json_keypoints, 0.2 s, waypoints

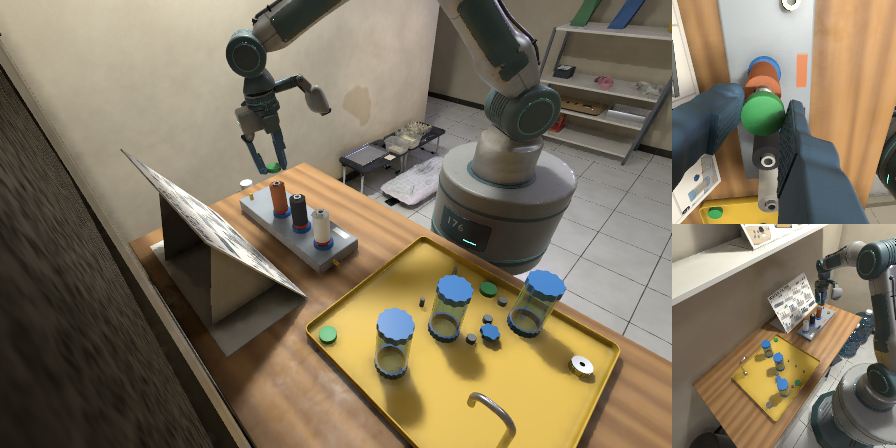R 527 -314 183, -10 3 -99, -96 25 10, 33. Base. Camera 857 328 569, -47 -61 -64, -77 63 -4
{"arm": {"points": [538.9, -318.0, 302.6, 552.8, -320.9, 180.6, 501.8, -307.4, 185.9]}, "base": [0.0, 0.0, 0.000]}

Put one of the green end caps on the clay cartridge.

{"arm": {"points": [538.4, -317.3, 296.0, 552.2, -321.0, 174.1, 502.5, -307.7, 179.0]}}
